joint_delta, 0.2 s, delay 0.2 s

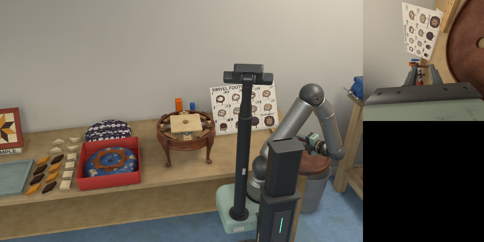R joints 76 25 -12 134 66 93 -82, 253 -263 168, 88 43 -18, -8 -23 -97, 31. Torso joints 408. Base. Camera -1092 526 1224, 84 -11 -53, -16 -99 -5

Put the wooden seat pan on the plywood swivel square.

R619632451497480563414500 B500500500
